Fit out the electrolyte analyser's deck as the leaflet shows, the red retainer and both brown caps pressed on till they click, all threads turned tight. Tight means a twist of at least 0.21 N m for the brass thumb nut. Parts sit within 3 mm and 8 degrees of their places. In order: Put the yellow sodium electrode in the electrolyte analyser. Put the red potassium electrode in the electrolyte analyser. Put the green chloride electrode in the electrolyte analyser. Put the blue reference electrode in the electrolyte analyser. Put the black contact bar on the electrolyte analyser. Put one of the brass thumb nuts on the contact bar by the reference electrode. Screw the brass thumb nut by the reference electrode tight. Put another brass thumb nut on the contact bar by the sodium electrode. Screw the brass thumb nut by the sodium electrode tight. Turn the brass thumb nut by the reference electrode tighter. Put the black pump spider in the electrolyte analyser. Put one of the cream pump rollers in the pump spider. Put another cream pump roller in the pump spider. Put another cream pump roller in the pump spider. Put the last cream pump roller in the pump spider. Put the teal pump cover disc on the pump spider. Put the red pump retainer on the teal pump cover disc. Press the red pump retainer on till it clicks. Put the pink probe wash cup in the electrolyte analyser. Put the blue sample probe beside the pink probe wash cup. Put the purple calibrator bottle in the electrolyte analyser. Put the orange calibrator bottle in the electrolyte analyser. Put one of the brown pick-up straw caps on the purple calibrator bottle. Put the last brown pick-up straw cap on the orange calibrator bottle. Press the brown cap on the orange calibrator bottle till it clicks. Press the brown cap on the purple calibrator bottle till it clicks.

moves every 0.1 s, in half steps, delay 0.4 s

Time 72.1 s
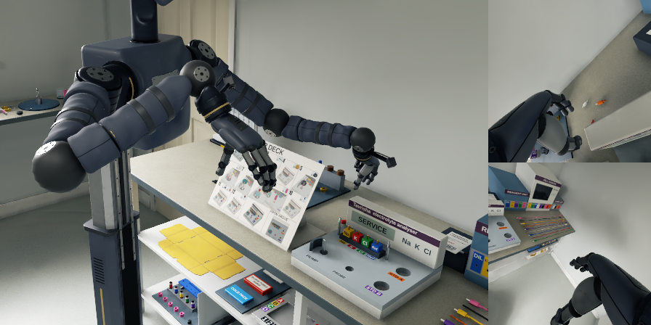C523 R505606491500600500590500455096t515488623i521606624m504606625r487607622l472604602e421591463 L603672634481596519434502425048t515485625i524422625m506422625r490460566l478461560e531629654

L504516635495504494500
L494518634494504494500
L486516632494504494500
L478516631494504494500
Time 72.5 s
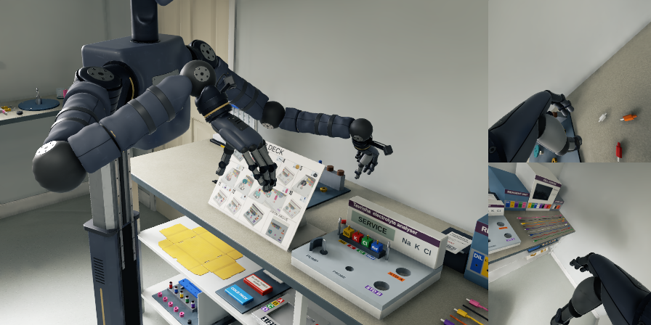C523 R505606491500600500590500455096t515488623i521606624m504606625r487607622l472604602e421591463 L610675662484597516432501426048t515485625i524422625m506422625r490460566l478461560e527627671

L468518630494504494500
L458518627494504494500
L449518624495504494500e441460576
L441516622495504494500
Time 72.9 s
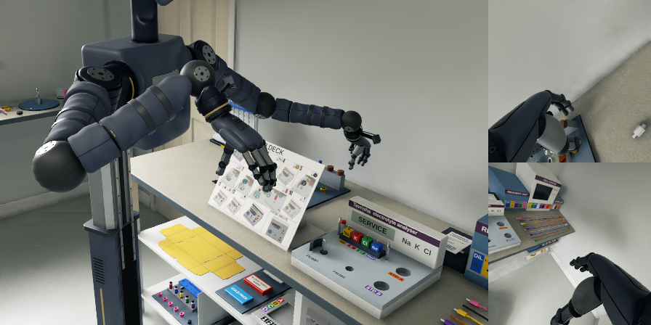C523 R505606491500600500590500455096t515488623i521606624m504606625r487607622l472604602e421591463 L609679690488599512430500428048t515485625i524422625m506422625r490460566l478461560e519624688

L432516617494502494500
L426518611494502494500
L419526605495504496500
L415536599497504497500
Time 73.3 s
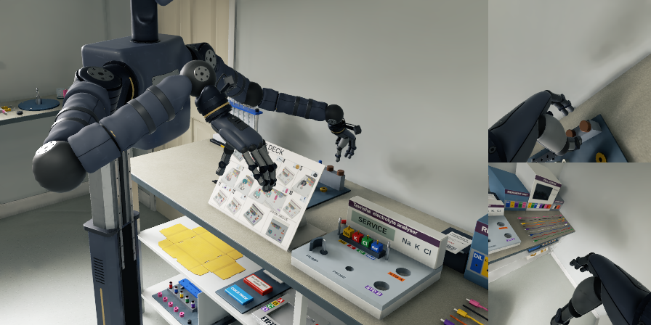C523 R505606491500600500590500455096t515488623i521606624m504606625r487607622l472604602e421591463 L601683717492599508428500431048t515485625i524422625m506422625r490460566l478461560e508618704

L411546596497502497500
L409550591497502497500
L412552581
L417554573499502497500
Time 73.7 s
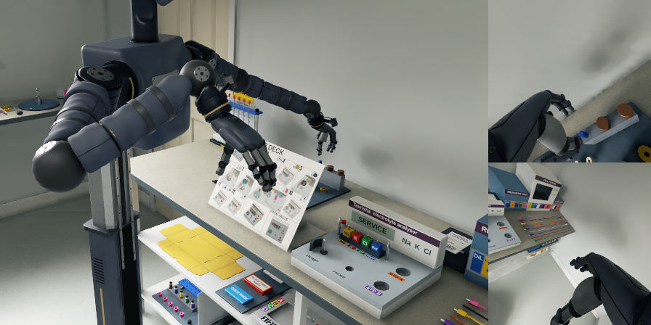C523 R505606491500600500590500455096t515488623i521606624m504606625r487607622l472604602e421591463 L586687741497600504426500433048t515485625i524422625m506422625r490460566l478461560e495609716

L430552556
L448544540498500499500
L470534522
L486524510
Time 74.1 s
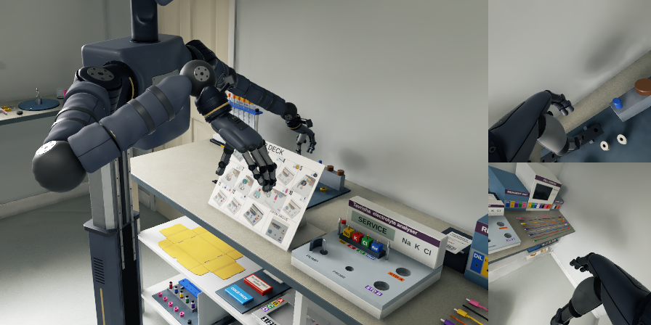C523 R505606491500600500590500455096t515488623i521606624m504606625r487607622l472604602e421591463 L568697760499600501425500434048t515485625i524422625m506422625r490460566l478461560e484609720

L495514503
hold
hold
hold
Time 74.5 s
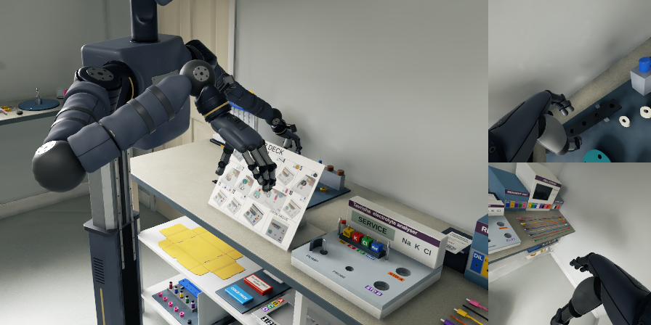C523 R505606491500600500590500455096t515488623i521606624m504606625r487607622l472604602e421591463 L556706769500600500425500434048t515485625i524422625m506422625r490460566l478461560e481615718

L503506499t500495500i500505500m500505500
L503514499
L503520499t500495500m500505500
L501520498500502500500t500495500i500504500m500505500
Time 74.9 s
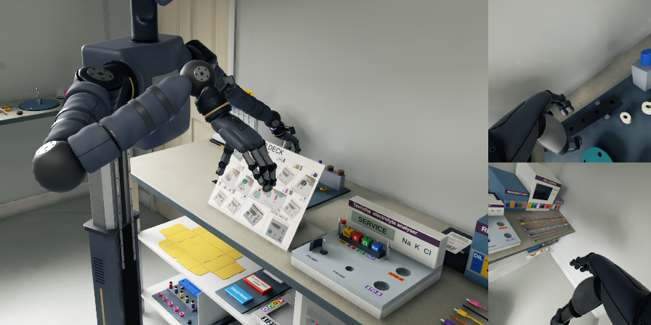C523 R505606491500600500590500455096t515488623i521606624m504606625r487607622l472604602e421591463 L556708770500600500425500434048t515485625i524422625m506422625r490460566l478461560e482616717

L501516498t500495500i500504500m500505500
L500512500t500496500i500504500m500505500
Lt500495500i500504500m500505500
Lt500495500i500504500m500505500
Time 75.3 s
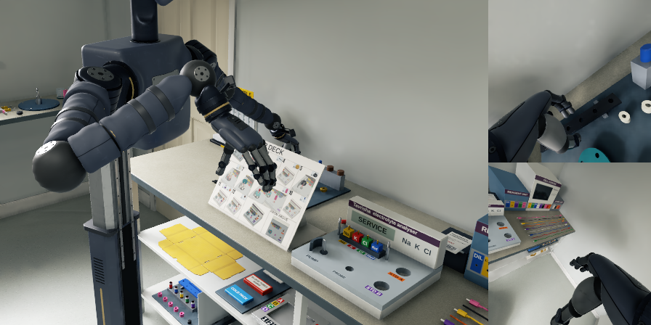C523 R505606491500600500590500455096t515488623i521606624m504606625r487607622l472604602e421591463 L556711769500600500424500434038t515480625i524427625m506427625r490460566l478461560e483619715

Lt500495500i500504500m500505500
Lt500495500i500504500m500505500
Lt500500499i500504501m501500500
Lt500500499i500505500m500499499
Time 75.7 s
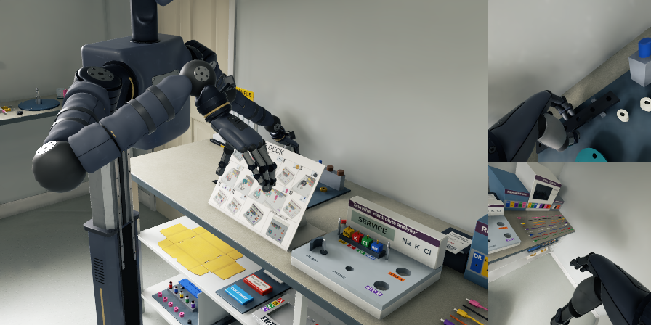C523 R505606491500600500590500455096t515488623i521606624m504606625r487607622l472604602e421591463 L556713769500600500424500435026t515474625i524432625m506434625r490460566l478461560e485622713

Lt500493498i499501499m500503498
Lt501484497i499504498m499507498r500500498l501499498
Lt502477494i498507497m500510497r500500497
Lt502478493i498509497m500511496l501500497
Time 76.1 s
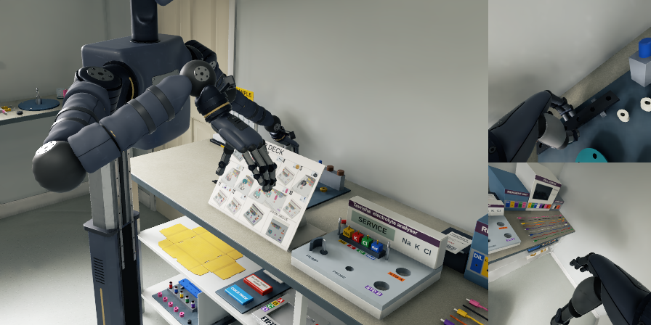C523 R505606491500600500590500455096t515488623i521606624m504606625r487607622l472604602e421591463 L556713769500600500424500435022t515473625i524436626m507436626r490460566l478461560e485621713

L498498499r500500497l501500497
L500486500i499510497r500500497
L503470499r500500497l500500498
L511450491r500500497l500500498e485444533
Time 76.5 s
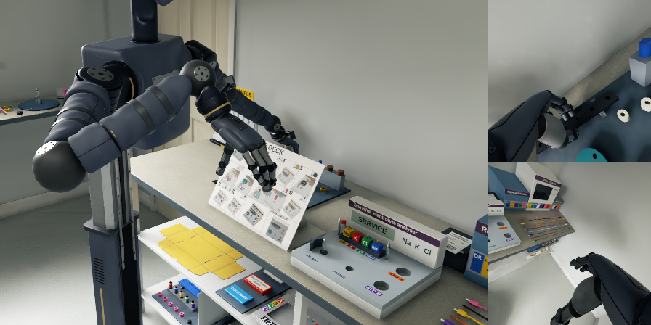C523 R505606491500600500590500455096t515488623i521606624m504606625r487607622l472604602e421591463 L556713769500600500424500435019t515470624i524436625m507436625r490460564l479460558e485621713

L521432479e486428538
L537410463m499512495r500499497l500499498e489420536
L549402450e486438525
L564416434e499470510
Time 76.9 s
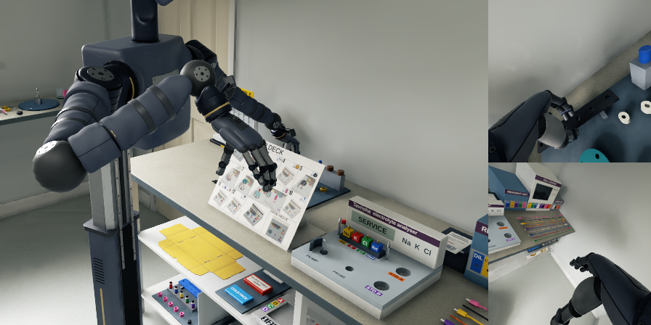C523 R505606491500600500590500455096t515488623i521606624m504606625r487607622l472604602e421591463 L556710769500600500424500435019t515470624i524436625m507436625r490460561l479461555e483619715

L574440423r500499499l500499498
L585464409
L587480401
L581488400t502480493r499499499
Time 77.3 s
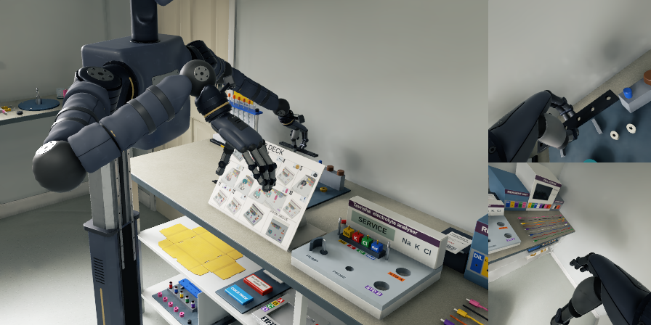C523 R505606491500600500590500455096t515488623i521606624m504606625r487607622l472604602e421591463 L565691761500600500424500435018t515470624i524436625m507436625r490459557l478460553e480604722

L573488399
L568486396
L567486387
L565486380
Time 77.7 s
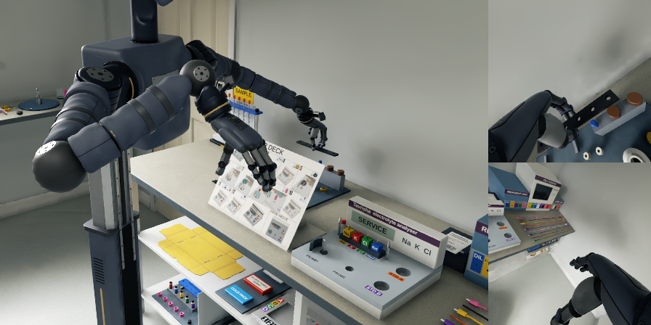C523 R505606491500600500589500455096t515488623i521606624m504606625r487607622l472604602e421592463 L583684741500600500424500435018t515470624i524436625m507436625r490458557l478459551e488603721

L560486376
L554484372
L547484370501502498500
L537484369
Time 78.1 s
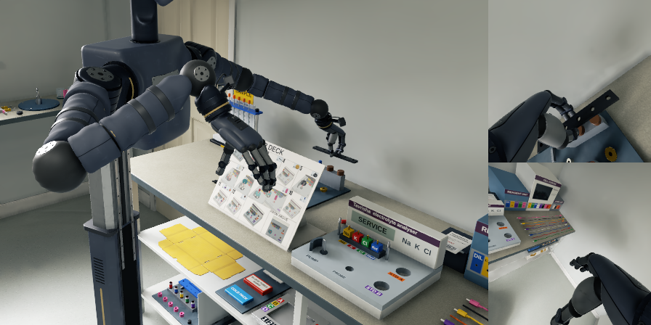C523 R505606491500600500590500455096t515488623i521606624m504606625r487607622l472604602e421592463 L595682722500600500424500435019t515470624i524436625m507436625r490458556l478459551e500608714

L528484368
L523486367
L516486367
L508486366e538518426
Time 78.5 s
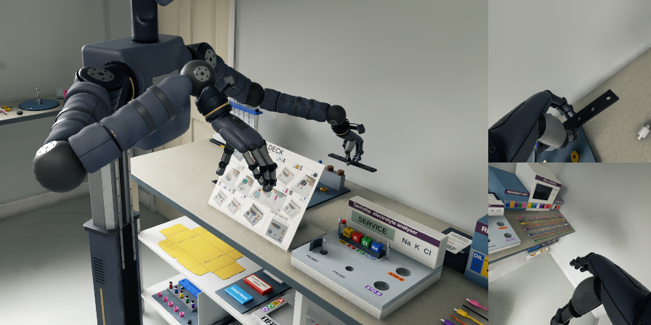C523 R505606491500600500590500455096t515488623i521606624m504606625r487607622l472604602e421592463 L608678691500600501424501435019t515470624i524436625m507436625r490458556l478459551e510620701

L500486366
L492488365
L487488366
L481488366
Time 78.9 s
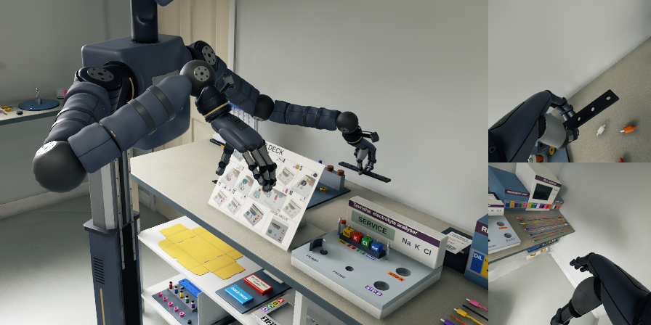C523 R505606491500600500590500455096t515488623i521606624m504606625r487607622l472604602e421592463 L612675663501600500424501435019t515470624i524436625m507436625r490458556l478459551e519627686

L476492367
L470498369e514508416
L465502372e509504417
L463524384
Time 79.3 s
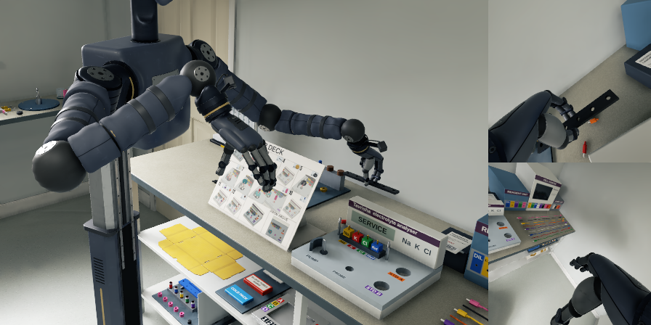C523 R505606491500600500590500455096t515488623i521606624m504606625r487607622l472604602e421591463 L611672634501600500424501435019t515470624i524436625m507436625r490458556l478459551e526630669

L466548401
L474562429
L481562452
L489550474
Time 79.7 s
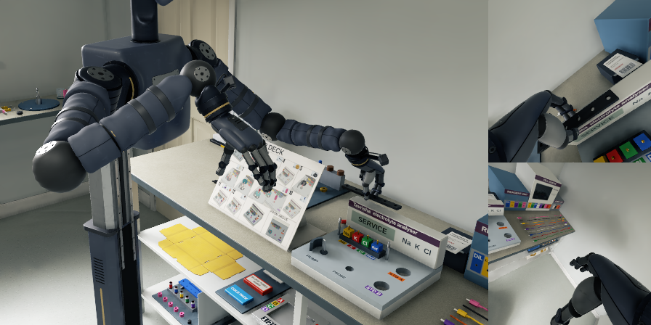C523 R505606491500600500590500455096t515488623i521606624m504606625r487607622l472604602e421591463 L604672606501600500424501435019t515470624i524436625m507436625r490458556l478459551e528632651

L493532487
L499514497t502481494i499509497m498513494r500499500
L498506499
hold
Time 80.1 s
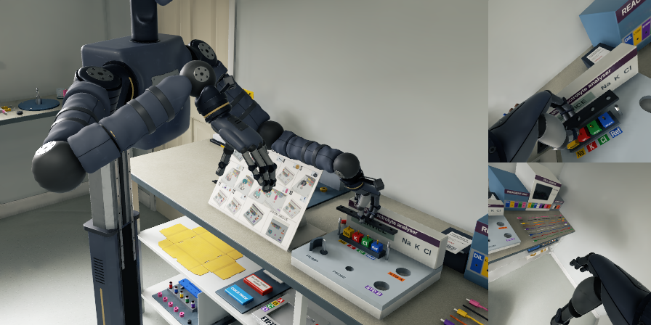C523 R505606491500600500590500455096t515488623i521606624m504606625r487607622l472604602e421591463 L599685592500600501424501435019t515470624i524436625m507436625r490458556l478459551e525635637

hold
L500498500500506500500t501480494m500511496
L500500500499508502500
L500504500499506502500
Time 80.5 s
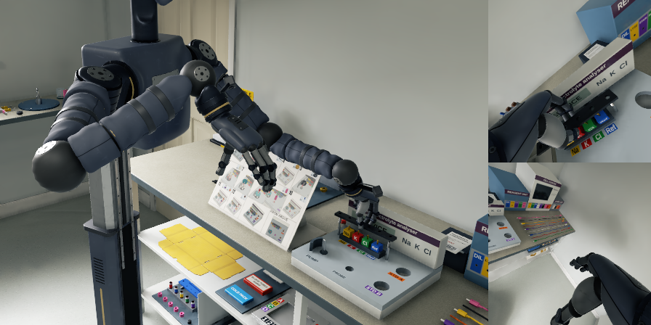C523 R505606491500600500590500455096t515488623i521606624m504606625r487607622l472604602e421591463 L598688591501600500424501435018t516470624i524436625m505437625r490457556l478459551e524636635

L500506500500502500500
L500506500
hold
hold
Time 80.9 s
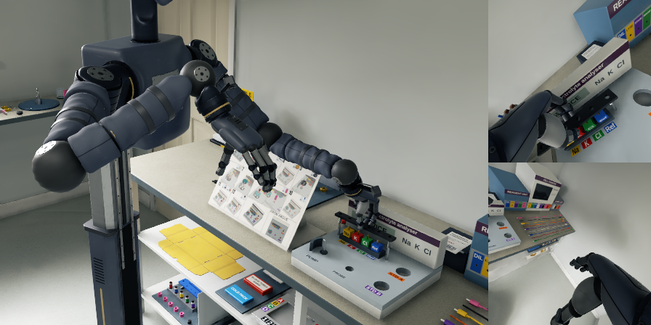C523 R505606491500600500590500455096t515488623i521606624m504606625r487607622l472604602e421591463 L598688591500600500421500438019t516471625i524436625m505437625r490457556l478459551e524636636

hold
hold
L502496501501500503500
L502498501503500503500t500480494m500511495
L500506500
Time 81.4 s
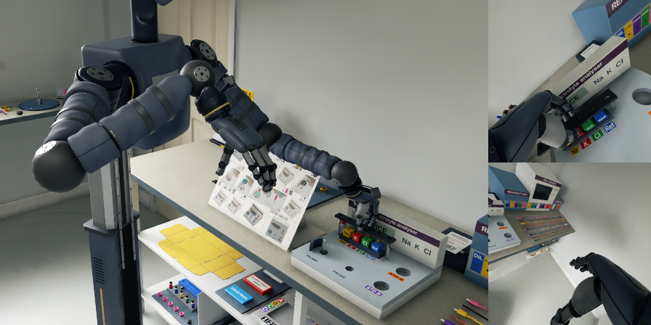C523 R505606491500600500590500455096t515488623i521606624m504606625r487607622l472604602e421591463 L599689591500600500421500439019t516471625i524436625m505437625r490457556l478459551e524637636

L498510499
L500512500
L499512502
L499512502
L500510500
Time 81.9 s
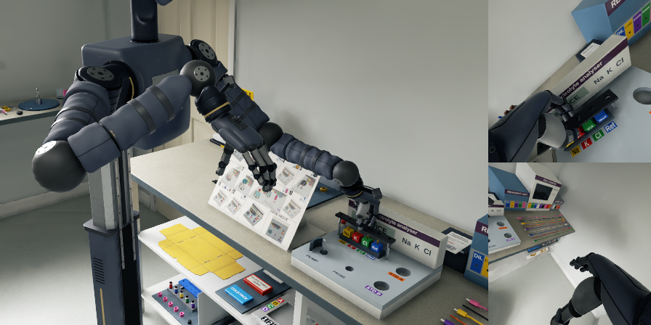C523 R505606491500600500590500455096t515488623i521606624m504606625r487607622l472604602e421591463 L599690591499600502421500439019t515471625i524437625m506437625r490457556l478459551e524636635

L500512500
L500512500
L500512500
L500510500
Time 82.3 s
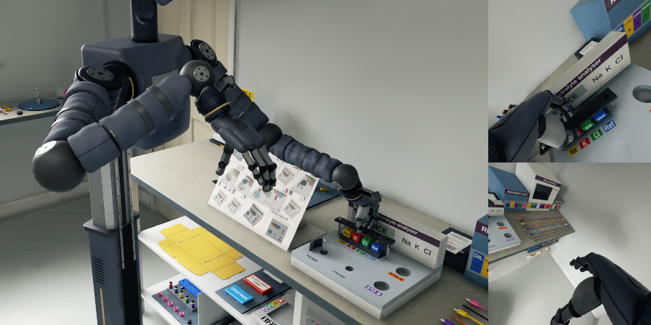C523 R505606491500600500590500455096t515488623i521606624m504606625r487607622l472604602e421591463 L599692591499600502421500439019t515471625i524437625m506437625r490457556l478459551e524636634

L500510500
L498510499
L500510500
hold
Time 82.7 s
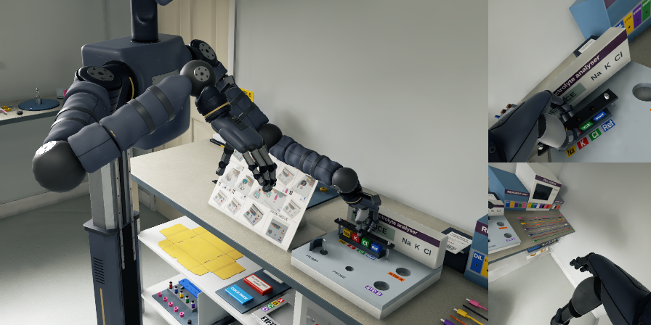C523 R505606491500600500590500455096t515488623i521606624m504606625r487607622l472604602e421591463 L599695591499600502421500438019t515471625i524437625m506438625r490457556l478459551e524636634

hold
L500500500
Lt500483495i499506499m500509497
Lt500493499i500502500m500503499
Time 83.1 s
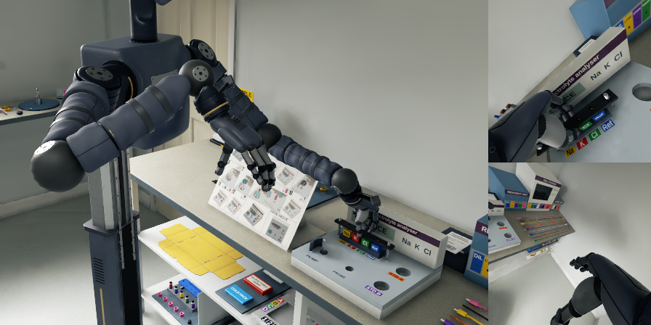C523 R505606491500600500590500455096t515488623i521606624m504606625r487607622l472604602e421591463 L599695591499600502421500438018t515471625i524437625m506438624r490457556l478459551e524636633

L500498500t500501500i500499500m500499500
L500498500t500502500i500498500m500498500
L500496500t500503500i500497500m500497500
L500488500t500504500i500496500m500496500
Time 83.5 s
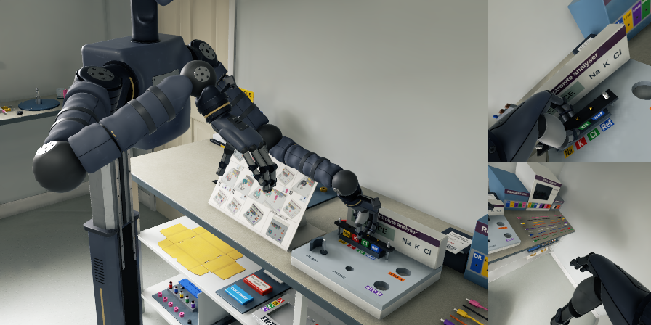C523 R505606491500600500590500455096t515488623i521606624m504606625r487607622l472604602e421591463 L599697591499600502421500439019t515471625i524437625m506438625r490457556l478459551e523637633

L498478499t500508500i500493500m500493500r500500503l501502502
L500460500t500506499m500493500r500501504l501502505e510492514
L499442502t500503499r501503505l500501504
L501428503r500502505l500500503
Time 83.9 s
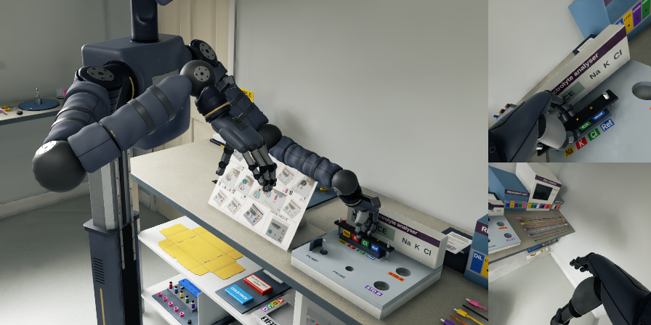C523 R505606491500600500590500455096t515488623i521606624m504606625r487607622l472604602e421591463 L599696591499600502421500439023t515473625i524435625m506435625r490457556l478459551e523637633

L500424500r500500503l500500502
L500434500r500499503
L500452500r500500502l500500502
L500474500r500500502
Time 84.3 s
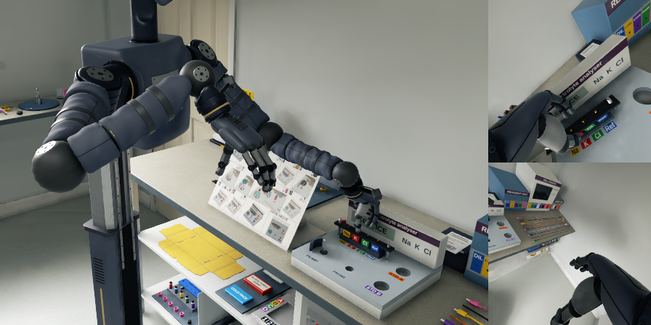C523 R505606491500600500590500455096t515488623i521606624m504606625r487607622l472604602e421591463 L599688591499600502421500439038t515480624i524427625m506427625r490459560l478461555e525635636

L500490500l501500502
Lr500501501
Lr500501501
Ll500500501
